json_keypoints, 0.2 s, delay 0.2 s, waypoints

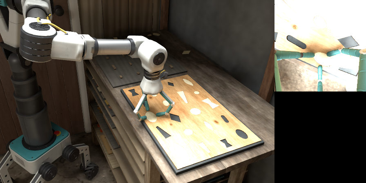R 85 -720 0, 2 3 -100, -57 -82 -4, 44, tips 0 -26 167, 26 14 168, -26 15 168. Base. Camera -651 -1197 716, 67 49 -56, 59 -81 0
{"arm": {"points": [82.8, -723.3, 119.7, 103.8, -693.5, 0.9, 67.1, -746.3, -1.4], "thumb": [0.0, -26.2, 166.9], "index": [25.7, 14.4, 168.2], "middle": [-26.3, 14.6, 168.0]}, "base": [0.0, 0.0, 0.000]}

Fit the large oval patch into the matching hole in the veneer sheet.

{"arm": {"points": [82.9, -723.7, 119.0, 105.0, -691.5, 0.4, 65.6, -748.0, -2.3], "thumb": [0.0, -27.6, 166.8], "index": [28.7, 16.4, 173.2], "middle": [-28.2, 16.0, 171.0]}, "base": [-0.1, 0.0, 0.000]}
